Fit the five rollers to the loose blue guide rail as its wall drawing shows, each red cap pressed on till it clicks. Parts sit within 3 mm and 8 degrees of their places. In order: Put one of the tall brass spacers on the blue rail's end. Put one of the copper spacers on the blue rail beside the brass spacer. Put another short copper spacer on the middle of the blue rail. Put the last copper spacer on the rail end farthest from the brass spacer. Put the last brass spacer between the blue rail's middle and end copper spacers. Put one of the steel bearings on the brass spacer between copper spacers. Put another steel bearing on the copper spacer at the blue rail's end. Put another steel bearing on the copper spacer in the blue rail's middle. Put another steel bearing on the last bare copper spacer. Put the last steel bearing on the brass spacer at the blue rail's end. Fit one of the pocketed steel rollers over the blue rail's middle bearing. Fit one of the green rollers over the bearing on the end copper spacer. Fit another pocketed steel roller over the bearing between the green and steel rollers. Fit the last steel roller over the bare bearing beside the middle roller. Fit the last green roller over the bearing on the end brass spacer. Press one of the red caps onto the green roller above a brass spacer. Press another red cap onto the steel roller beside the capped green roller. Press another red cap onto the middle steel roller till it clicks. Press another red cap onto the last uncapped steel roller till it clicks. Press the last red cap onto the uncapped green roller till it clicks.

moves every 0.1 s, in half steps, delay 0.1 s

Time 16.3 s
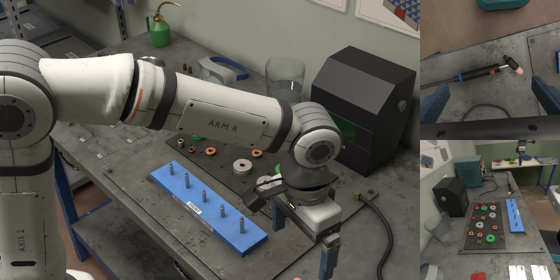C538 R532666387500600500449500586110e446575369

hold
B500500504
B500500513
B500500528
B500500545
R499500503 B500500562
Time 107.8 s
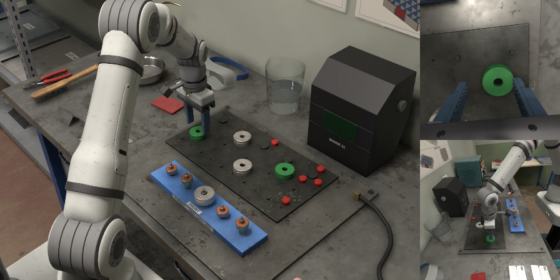C538 R482717545500600500435501576060e461603471

hold
hold
hold
R500500500
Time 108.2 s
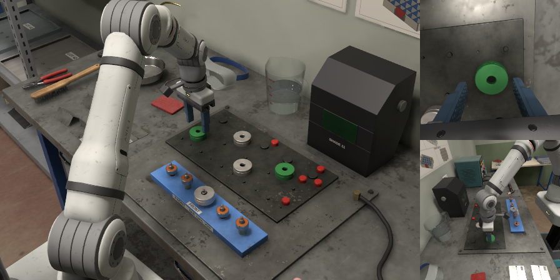C538 R482718547500600500435500576060e461606473

R500506500
R498522501
R498536501
R498536501
R500524500
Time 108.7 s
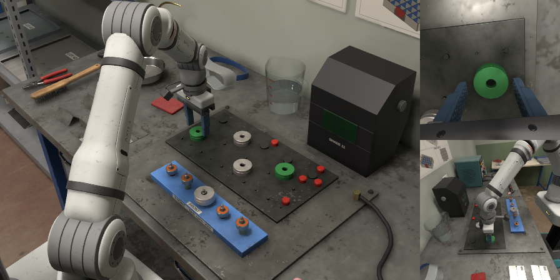C538 R482723547500600500435500576060e462608476

R500510500
R500504500
hold
R500500500500502500475
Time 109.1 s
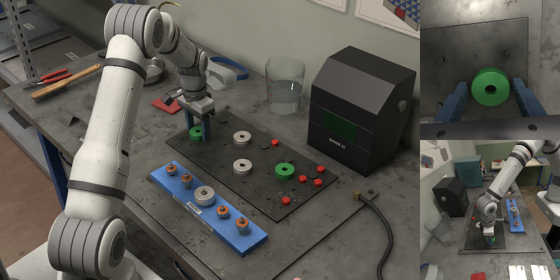C538 R482725547500600500435500576060e462609476

hold
hold
hold
hold
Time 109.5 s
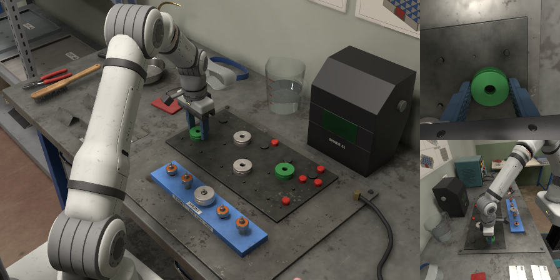C538 R482725547500600500436500577049e462609476

R500484500
R499464496
R492450473
R480450441
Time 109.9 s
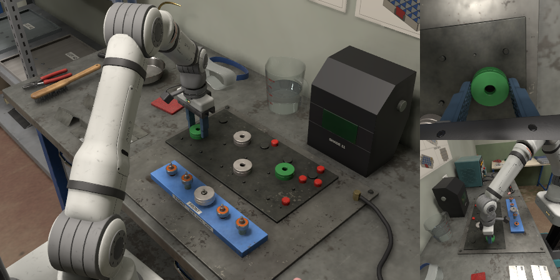C538 R482721547500600500436500577048e461605473

R470456415
R464462404
R463468401
R462470399
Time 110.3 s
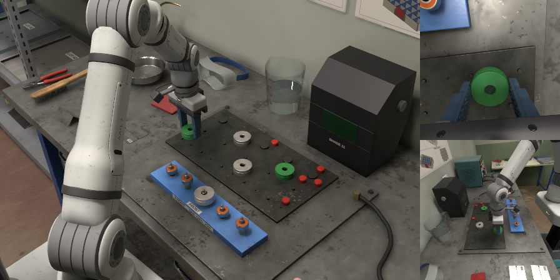C538 R476713530501600501436500577048e456592459

R464474398
R465478400
R469486418
R477494438
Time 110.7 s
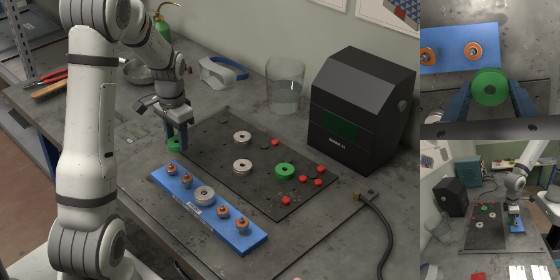C538 R468708509501600501436500577048e451583443

R487500464
hold
hold
hold
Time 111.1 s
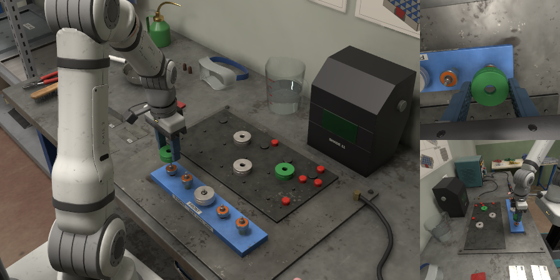C538 R466707503500600500436500577048e450582440

R500518500
R502534499
R502546499
R500542500
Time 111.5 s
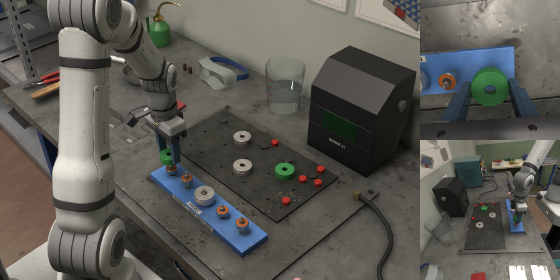C538 R466712503500600500436500577048e452584445

R500534500
R500524500
R500518500
R500516500
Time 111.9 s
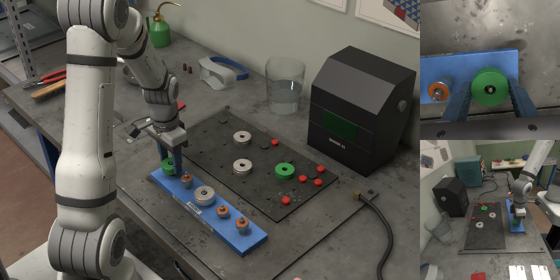C538 R466719503500600500436500577048e453586449

R500510500
R500504500
hold
hold
R500500500
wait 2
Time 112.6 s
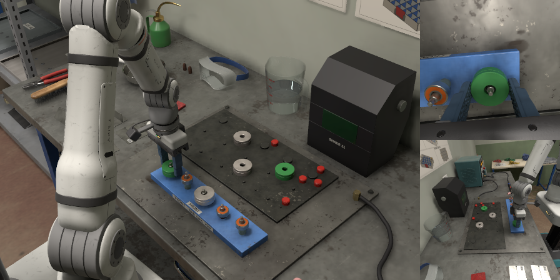C538 R466720503500600500436500577048e453586449

hold
R500500500500500500510
R500500500500500500508
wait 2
R503494501
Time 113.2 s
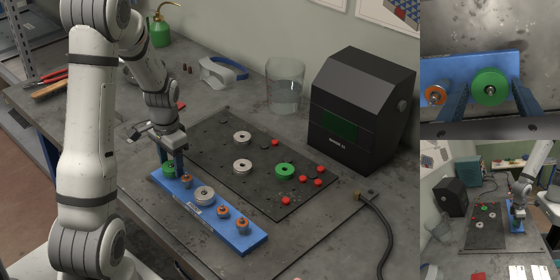C538 R466720503500600500436500577056e453586450

R506478504
R520464514
R542456533
R566462550500500500503
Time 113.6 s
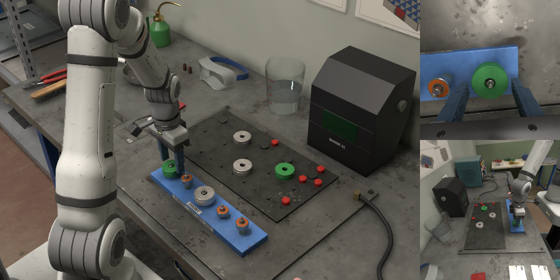C538 R468716504500600500436500577056e453585447

R581476562
R586492564
R587502566
R585508567500500500500
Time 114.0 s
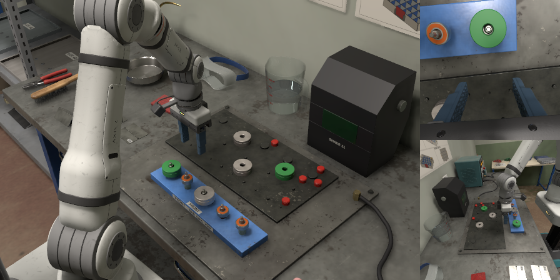C538 R485711517500600500436500577059e462591454

R585512567
R584518565
R583522563
R577524557
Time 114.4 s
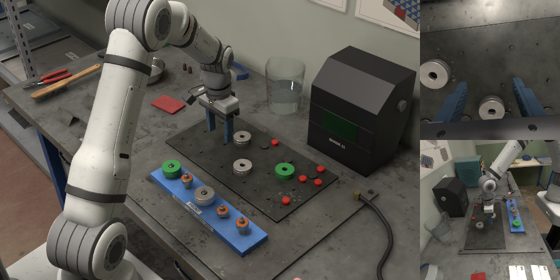C538 R502714531500600500436500577059e472601465

R559524544
R538520528
R518510515
hold
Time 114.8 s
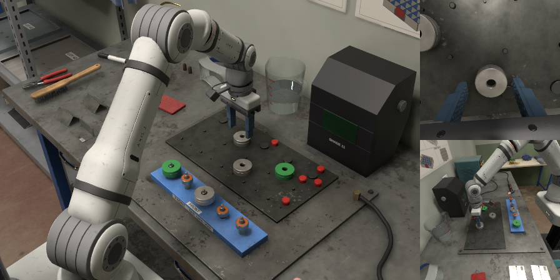C538 R512718539500600500436500577059e477608470

hold
hold
hold
R498518501
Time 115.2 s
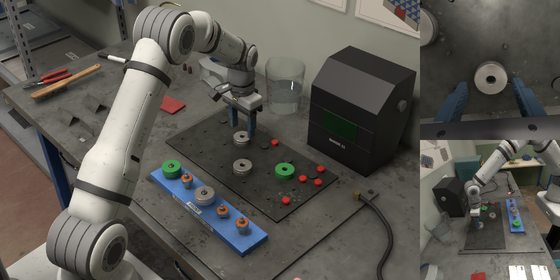C538 R513718539500600500436500577059e477609470

R498534501
R500538500
R500526500
R499514498
